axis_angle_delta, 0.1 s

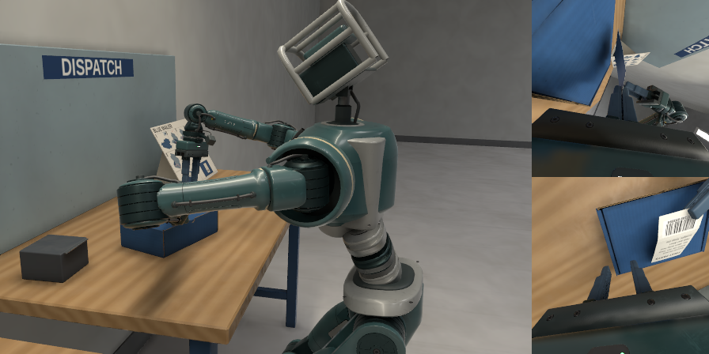R 545 -183 162, 3 14 -99, 16 98 14, 35. L 507 -37 141, 53 -84 -13, 20 -3 98, 0. Base. Camera -193 1101 515, 34 -91 -23, -93 -36 2

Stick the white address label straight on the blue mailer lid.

right position: 0.0 0.0 0.0
left position: -0.1 -0.3 0.0; rotation: -0.05 -0.32 -0.95 0.3; gripper: 0.0
base: 0.0 0.0 0.0
